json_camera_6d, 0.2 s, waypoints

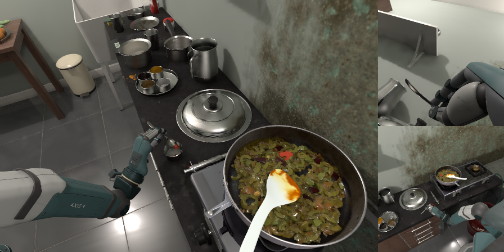R -88 24 693, 56 -45 70, 8 -81 -59, 0, tips 15 40 123, 21 53 125, 4 52 123. Camera 589, -10 -66 -74
{"arm": {"position": [-0.088, 0.024, 0.693], "rotation": [-0.823, -0.386, 0.417, 0.083, -0.807, -0.585], "gripper": 0.000, "thumb": [0.015, 0.040, 0.123], "index": [0.021, 0.053, 0.125], "middle": [0.004, 0.052, 0.123]}}

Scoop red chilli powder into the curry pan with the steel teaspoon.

{"arm": {"position": [-0.086, 0.015, 0.680], "rotation": [-0.818, -0.392, 0.422, 0.095, -0.815, -0.572], "gripper": 0.000, "thumb": [0.016, 0.051, 0.119], "index": [0.020, 0.044, 0.121], "middle": [0.004, 0.046, 0.120]}}
